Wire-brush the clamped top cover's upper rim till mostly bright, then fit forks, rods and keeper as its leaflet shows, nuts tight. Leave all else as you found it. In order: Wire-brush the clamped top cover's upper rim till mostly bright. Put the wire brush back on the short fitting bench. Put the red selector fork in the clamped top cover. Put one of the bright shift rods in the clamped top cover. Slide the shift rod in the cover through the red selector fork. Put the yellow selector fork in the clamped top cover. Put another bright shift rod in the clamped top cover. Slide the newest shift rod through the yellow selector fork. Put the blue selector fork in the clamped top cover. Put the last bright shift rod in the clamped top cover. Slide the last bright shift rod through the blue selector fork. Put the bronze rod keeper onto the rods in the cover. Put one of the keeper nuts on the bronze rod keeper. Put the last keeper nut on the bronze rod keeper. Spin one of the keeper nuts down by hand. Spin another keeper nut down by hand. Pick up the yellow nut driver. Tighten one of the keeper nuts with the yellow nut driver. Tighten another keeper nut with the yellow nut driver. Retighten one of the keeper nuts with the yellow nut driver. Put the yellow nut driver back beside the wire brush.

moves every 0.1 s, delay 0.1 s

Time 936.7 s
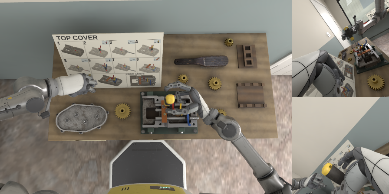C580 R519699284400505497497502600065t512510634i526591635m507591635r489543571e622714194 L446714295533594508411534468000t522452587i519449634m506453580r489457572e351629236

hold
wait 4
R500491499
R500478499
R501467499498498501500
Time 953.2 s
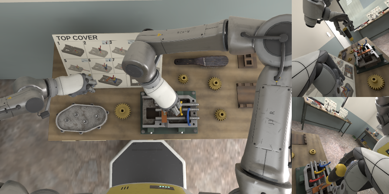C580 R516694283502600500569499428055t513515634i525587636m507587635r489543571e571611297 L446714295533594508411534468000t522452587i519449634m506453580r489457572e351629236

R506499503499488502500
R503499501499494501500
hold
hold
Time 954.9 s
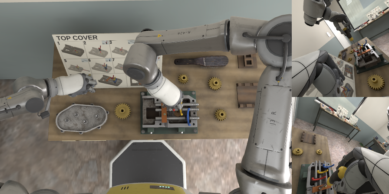C580 R518694285499600498580500440028t515526634i525571636m507571636r489543571e572611297 L446714295533594508411534469000t522452587i519449634m506453580r489457572e351629236

Rt502524493i499490497m499491496r500501497
Rt505540485i498485494m499485493r500500497
Rt505541482i497481492m499482491r500500497
Rt505541483i496478492m499480491r500500497
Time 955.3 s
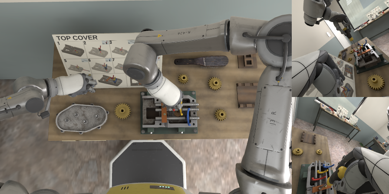C580 R518694285499600498580500440025t515529634i526569636m506569635r489544569e572611297 L446714295533594508411534468000t522452587i519449634m506453580r489457572e351629236

Rt505540483r500500497
Rt505540483r500500497
Rt505540483r500501497
Rt504540482r500501497
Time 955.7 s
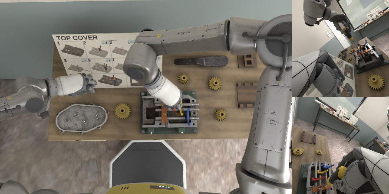C580 R518694285499600498580500440024t515529634i525570636m505569635r489543566e572611297 L446714295533594508411534469000t522452587i519449634m506453580r489457572e351629236

R501499498501500500500t504541482i498478491r500501497
R499500495502500499500t504540482r500501497
R498500492503501499500t504540483
R498501494503505499500t504540483r500501499
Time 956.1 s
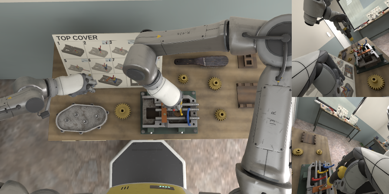C580 R518694284499600499580500440024t515529634i526569636m505569635r489545562e571610297 L446714295533594508411534468000t522452587i519449634m506453580r489457572e351629236

R500501497502510500500t504540483r500501499
R501501499500513500500t504541483
R502501499500514500500t504541482
R501501499500513500500t504541482
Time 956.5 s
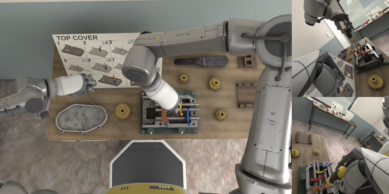C580 R517694283501600502573501431023t515529634i527569635m506569635r489546560e572610297 L446714295533594508411534469000t522452587i519449634m506453580r489457572e351629236

R501502499500513500500t504540482
R501502499500514500500t504540482
R501501500500514501500t504539483i494477491m501483492
R502501500500514501500t504539483i493476491m501484492
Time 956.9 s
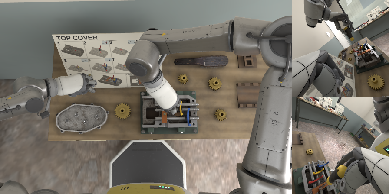C580 R517694283501600502559500419021t515530633i529569635m505566635r489546560e575612296 L446714295533594508411534469000t522452587i519449634m506453580r489457572e351629236

R503501500500514500500t504539483
R502501499500510500500t504539483
Rt504539483i493475490
Rt504539483
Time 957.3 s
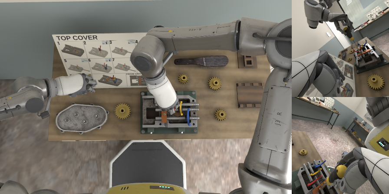C580 R517694283501600501546500411021t515530633i529570636m507566635r489546560e578612296 L446714295533594508411534468000t522452587i519449634m506453580r489457572e351629236

Rt504539483m499485492
R503501500500503500500t504539483i491475489
R503502500500507500500t504538483i491474489m498485493
R503502500500510500500t505538483
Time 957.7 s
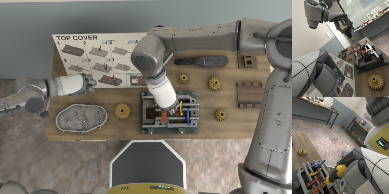C580 R517694283501600501545500411021t515531633i531570636m508566634r489546560e578613296 L446714295533594508411534469000t522452587i519449634m506453580r489457572e351629236

R503502500500513500500t505539483
R503502500500513501500t505539483i490473489m500488494
Rt505538483i489472488
R503502499500505500500t505538483
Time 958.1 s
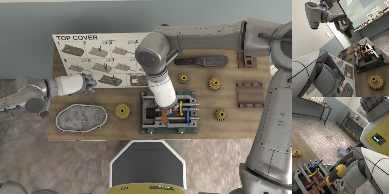C580 R516694283501600501533500406019t515531633i532570636m506563634r489546560e581613295 L446714295533594508411534468000t522452587i519449634m506453580r489457572e351629236

Rt505538483m500494497
Rt502523490i503483494m500492497
R502499499500500500500t501521490i503486495
R504500499t499508496i503495498m500503501r500499503
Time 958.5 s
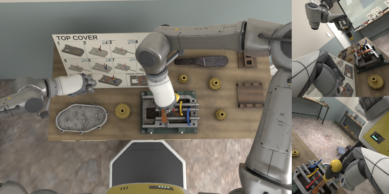C580 R516695283501600501530500405000t519549628i520559632m506554629r489546560e581614295 L446714295533594508411534468000t522452587i519449634m506453580r489457572e351629236

R506501501500501500500t496484504i502513501m501521505r500499506
Rt494467506i503524502m501528506r500496508
Rt494464506m500525505r500498508
R504500499i502521501m500516502
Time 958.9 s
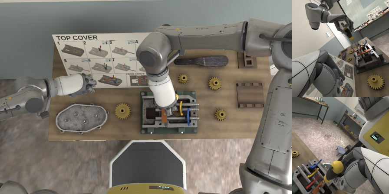C580 R516695283501600501529500404018t516537632i524571634m507571634r489544566e582614295 L446714295533594508411534469000t522452587i519449634m506453580r489457572e351629236

Rt499491500i500508500m500508500r500501503
Rt500499500i500502500
hold
Rt500501500i500498500
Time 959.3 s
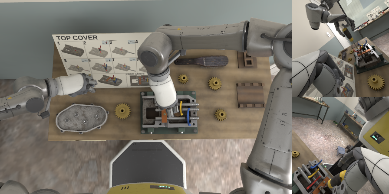C580 R517695283501600501529500404057t513514634i526589635m507587635r489544571e582614295 L446714295533594508411534469000t522452587i519449634m506453580r489457572e351629236

hold
hold
R501499499
hold
hold
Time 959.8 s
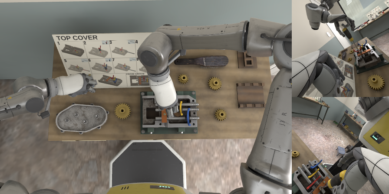C580 R517695283501600501529500404056t513515634i526587635m507587635r489544571e582614295 L446714295533594508411534469000t522452587i519449634m506453580r489457572e351629236

R501499499
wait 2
R502498499
R503498499500494501500
R503498499500488502500
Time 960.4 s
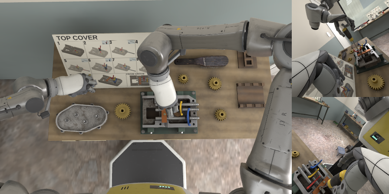C580 R517694283502600501529500404056t513515634i526587635m507587635r489544571e582614295 L446714295533594508411534468000t522452587i519449634m506453580r489457572e351629236

R503499500500485502500
R504499501500484502500
R504499500499483502500
R505499500499483501500
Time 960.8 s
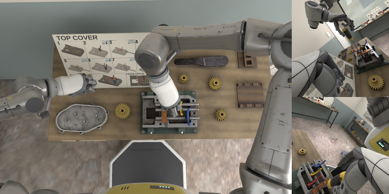C580 R518694284498600500547501412056t513515634i526587635m507587635r489544571e581613296 L446714295533594508411534469000t522452587i519449634m506453580r489457572e351629236

R504499500500485501500
R503498500500487501500
R503498500
R502499499500497500500
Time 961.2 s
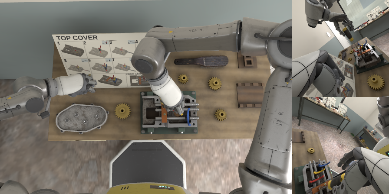C580 R519694284497600499566501425056t513515634i526587635m507587635r489544571e578613296 L446714295533594508411534468000t522452587i519449634m506453580r489457572e351629236

hold
hold
R496500500500499497500t500501500i500498500m500498500
R490500500500498495500t501505500i500495500m500495500
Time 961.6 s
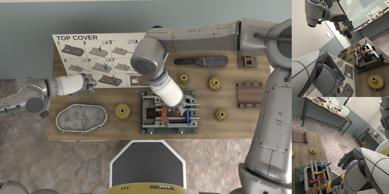C580 R519694284497600498568501426056t513515634i526587635m507587635r489544571e578613296 L446714295533594508411534469000t522452587i519449634m506453580r489457572e351629236

R488500500500498494500i500495500
R490500500500498495500t501504500i500496500m500496500
R495499500500499497500t501509499i500495500m500495499r500500499
R500499499500500499500t500501500i500499500m500499500r500499500
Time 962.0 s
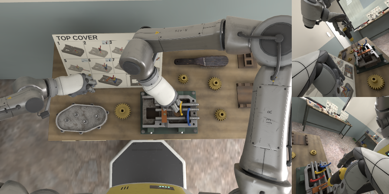C580 R515694285504600498570495428046t513520634i526582635m507582635r489544571e569613298 L446714295533594508411534468000t522452587i519449634m506453580r489457572e351629236

Rr500499500
Rr500500501
Rt500501500i500498500m500498500
Rt501505500i500495500m500495500
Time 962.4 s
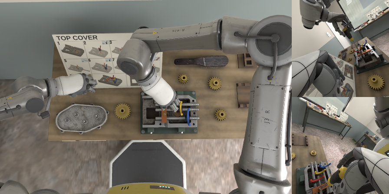C580 R515694285505600498570495428043t514521634i526581635m507581635r489543571e568613298 L446714295533594508411534469000t522452587i519449634m506453580r489457572e351629236

Ri500495500
Rt501505500i500495500m500495500
Rt501504500i500495500m500495500
Rt501504500i500495500m500495500
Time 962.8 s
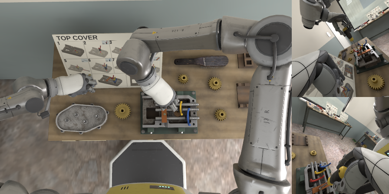C580 R515694285505600498570495428033t515526634i526575635m507575635r489543572e568613298 L446714295533594508411534468000t522452587i519449634m506453580r489457572e351629236

Rt500499500i500495500m499500500
Ri500494500m500501500
Rt501509498i499496499m500495498r500500499
Rt503526493i498491497m500488496r500500497
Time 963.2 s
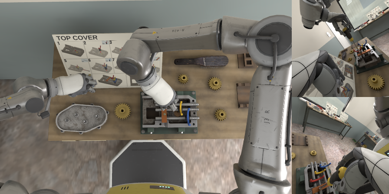C580 R515694285505600498570495428030t514526634i526571636m507573636r489543572e568613298 L446714295533594508411534469000t522452587i519449634m506453580r489457572e351629236

R501500499t503529491i498490496m499487495
Rt503529491i498487496r500500497
Rt503530490i498485495m499486495r500500497
Rt503530490r500500497
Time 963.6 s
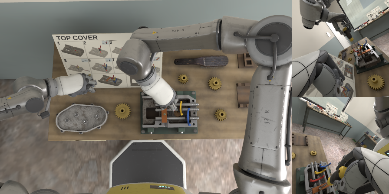C580 R515694285505600498570495428026t515529634i525570635m506572635r489543569e568613298 L446714295533594508411534468000t522452587i519449634m506453580r489457572e351629236

Rt503531489m500485494r500500497
R501498499t503532488i498484494m500484494r500501497
R501494499t503533487r500501497
R501489499500499500500t503533487i498483494m499484493r500501497
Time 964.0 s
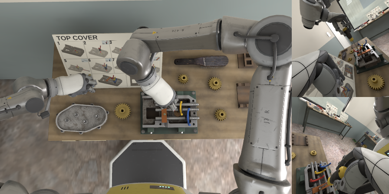C580 R515694285505600498570495428025t515529634i526570635m507572635r489544565e568613298 L446714295533594508411534468000t522452587i519449634m506453580r489457572e351629236

R500486497500497499500t503535486i497482494m499482493r500501497
R499488493501494498500t503536485m499482492
R497493488502487497500t504538484i497480493m500481492r500501499e480490499
R495498484502481495500t504539483i497479492m500480491r500502499e470491499
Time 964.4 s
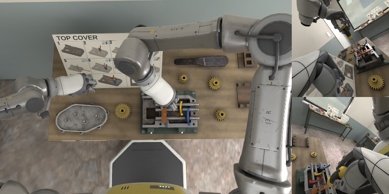C580 R514689284507600498573494432025t515530634i525571635m506572635r489545561e567610297 L446714295533594508411534469000t522452587i519449634m506453580r489457572e351629236

R493500481502477494500t504539483e464493499
R493501480502476494500t504539483e461488496
R493501480502476494500t504539483e456480491
R494501480502477494500t504539483e457484490
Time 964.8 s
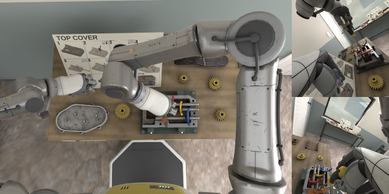C580 R512689277514599504590490457025t515530634i525570635m507572635r489547560e553606296 L446714295533594508411534468000t522452587i519449634m506453580r489457572e351629236

R494500479502477494500t504539483e458487489
R495500480502478495500t504539483e457483484
R496501485502482496500t504539483e464485485
R497500489501487497500t503539483e476493490
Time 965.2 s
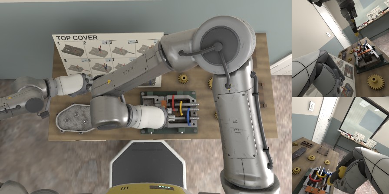C580 R509690271519597512597483484025t515530634i525570635m507572635r489547560e535598291 L446714295533594508411534469000t522452587i519449634m506453580r489457572e351629236

R500500493500493498500t503539483
R501499497t503539483
Rt503539483
Rt503539483
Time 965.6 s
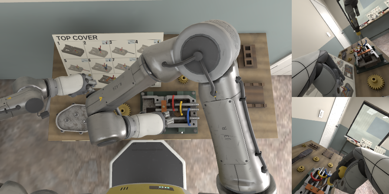C580 R508690267520596516598479500025t515530634i525570635m507572635r489547560e528596288 L446714295533594508411534469000t522452587i519449634m506453580r489457572e351629236

Rt503539483
R501501498501501501500t503539483
R501503498502501501500t503539483
R502504498t503539483
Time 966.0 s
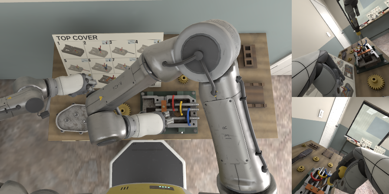C580 R508690267520597516598479500025t515530634i525570635m507572635r489547560e528596288 L446714295533594508411534469000t522452587i519449634m506453580r489457572e351629236

R502503498t503539483
R502502499t503539483
R502502500500500501500t503539483
R502502500499500501500t503539483
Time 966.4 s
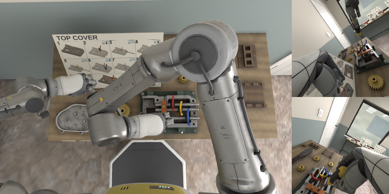C580 R508692267520596518598480499025t515530634i525570635m507572635r489547560e528597288 L446714295533594508411534468000t522452587i519449634m506453580r489457572e351629236

R502501500499500501500t503539483
R502500499t503539483
R502500499t503539483
R502499499t503539483
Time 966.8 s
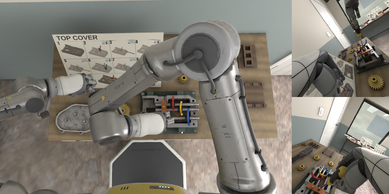C580 R509693267519597517598481499025t515530634i525570635m507572635r489547560e529598289 L446714295533594508411534469000t522452587i519449634m506453580r489457572e351629236

R503499500t503539483
R503500501t503539483
R503500500t503539483
R503499499t502539483
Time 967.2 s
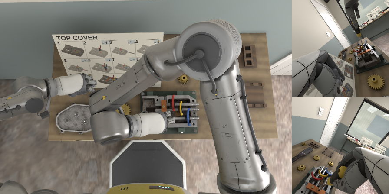C580 R509693268519597517598481499025t515530634i525570635m507572635r489547560e530598289 L446714295533594508411534469000t522452587i519449634m506453580r489457572e351629236

Rt502538483
R501499499t502538483
R500499500t502538483
Rt502538483
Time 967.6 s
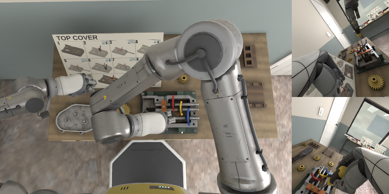C580 R510693268518597517598482499025t515530634i525570635m507572635r489547560e530598289 L446714295533594508411534469000t522452587i519449634m506453580r489457572e351629236

R502499499t502538483
R505498501499501502500t502538483
R508497504498502504500t502538483
R510497506497504505500t502538483
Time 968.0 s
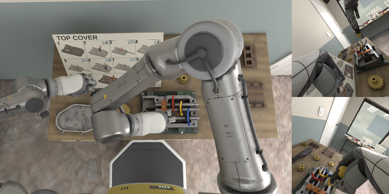C580 R510693268518597516598482498025t515530634i525570635m507572635r489547560e531598290 L446714295533594508411534469000t522452587i519449634m506453580r489457572e351629236

R511498506497506505500t502538483
R508498504498507504500t502538484
R505498502499507503500t502538484
R502499500500507502500t502538484
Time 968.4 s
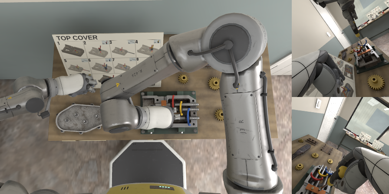C580 R513693271512599511599488493025t515530634i525570635m507572635r489547560e542597292 L446714296533594508411534469000t522452587i519449634m506453580r489457572e351629236

R501499500501508501500t502538484
R501499499501507500500t502538484
R501499499501507500500t502538484
R502500499501507501500t502538484
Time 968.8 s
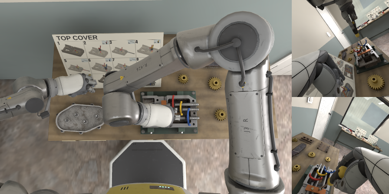C580 R513692271511599510598491482025t515530634i525570635m507572635r489547560e545598293 L446714295533594508411534468000t522452587i519449634m506453580r489457572e351629236

R502500499501507501500t502538484
R502500499501507501500t502538484
R503499500500507501500t501538484
R504499502500507502500t501538484
